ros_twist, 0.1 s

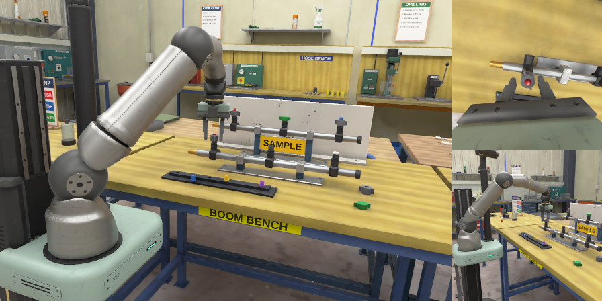R 125 553 115, 0 0 -100, 97 24 0, 45. Base. Camera 559 -528 372, -32 91 -25, 94 34 4

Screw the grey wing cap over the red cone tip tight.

twist: {linear: {x: -0.034, y: -0.079, z: 0.003}, angular: {x: 0.00, y: 0.00, z: 0.00}}
gripper: {position: 0.045}
cmd_vel: {linear: {x: 0.000, y: 0.000}, angular: {z: 0.00}}
